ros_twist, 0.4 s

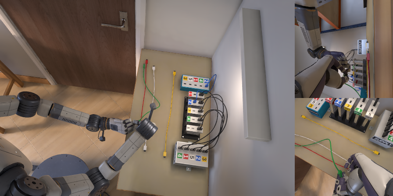R 551 -301 892, 0 70 -72, 41 -65 -64, 20, tips 17 21 106, 17 68 108, 6 44 74, -10 39 63, -22 39 57. L 542 -288 880, 83 -48 -26, 27 78 -57, 0, tips 15 -37 124, 17 -55 126, 7 -45 62, -10 -44 56, -22 -42 51. Base. Camera 263 -493 2000, 35 20 -91, 57 -82 4

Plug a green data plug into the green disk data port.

right_twist: {linear: {x: 0.008, y: -0.031, z: 0.023}, angular: {x: -0.30, y: -0.58, z: 0.38}}
right_gripper: {position: 0.016}
right_thumb: {thumb_x: 0.007, thumb_y: 0.014, thumb_z: 0.002}
right_index: {index_x: 0.000, index_y: 0.000, index_z: 0.000}
right_middle: {middle_x: 0.000, middle_y: 0.000, middle_z: 0.000}
right_ring: {ring_x: 0.000, ring_y: 0.002, ring_z: 0.003}
right_little: {little_x: 0.001, little_y: 0.000, little_z: 0.004}
left_twist: {linear: {x: -0.005, y: 0.033, z: 0.076}, angular: {x: -0.22, y: 0.12, z: -0.04}}
left_gripper: {position: 0.000}
left_thumb: {thumb_x: -0.001, thumb_y: 0.027, thumb_z: 0.014}
left_index: {index_x: -0.005, index_y: -0.027, index_z: 0.014}
left_middle: {middle_x: 0.000, middle_y: 0.000, middle_z: 0.000}
left_ring: {ring_x: 0.000, ring_y: 0.000, ring_z: 0.000}
left_little: {little_x: 0.000, little_y: 0.000, little_z: 0.000}
cmd_vel: {linear: {x: 0.000, y: 0.000}, angular: {z: 0.000}}
